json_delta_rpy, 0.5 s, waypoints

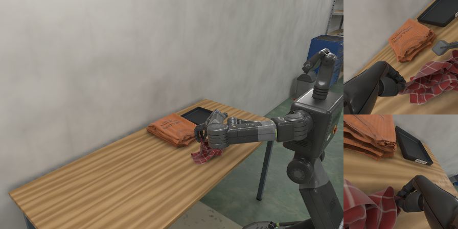R 528 -82 16, 0 0 -100, 80 -60 0, 0, tips 16 39 125, 21 52 126, 6 50 126, -13 47 122, -27 49 109. L 521 167 149, 0 0 -100, -100 9 0, 0, tips 14 -45 124, 21 -53 126, 2 -48 126, -13 -47 122, -28 -49 110. Base. Camera -275 1353 992, 60 -68 -43, -74 -67 2

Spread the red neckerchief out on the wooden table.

{"right": {"position": {"x": -4.7, "y": -12.5, "z": 53.0}, "rotation": {"roll": -1.1, "pitch": -1.7, "yaw": 7.5}, "thumb": {"thumb_x": 4.1, "thumb_y": 42.6, "thumb_z": -23.7}, "index": {"index_x": -2.4, "index_y": -24.0, "index_z": -12.0}, "middle": {"middle_x": -0.8, "middle_y": -13.0, "middle_z": -7.0}, "ring": {"ring_x": 0.0, "ring_y": 0.6, "ring_z": -0.1}, "little": {"little_x": -0.7, "little_y": 0.3, "little_z": -0.1}}, "left": {"position": {"x": -3.7, "y": 0.1, "z": 22.6}, "rotation": {"roll": 0.3, "pitch": -2.1, "yaw": 0.7}, "thumb": {"thumb_x": 5.9, "thumb_y": -37.1, "thumb_z": -22.4}, "index": {"index_x": -2.5, "index_y": 23.6, "index_z": -11.5}, "middle": {"middle_x": 3.1, "middle_y": 12.4, "middle_z": -7.2}, "ring": {"ring_x": 0.0, "ring_y": 0.1, "ring_z": 0.0}, "little": {"little_x": 0.1, "little_y": 0.0, "little_z": 0.0}}}
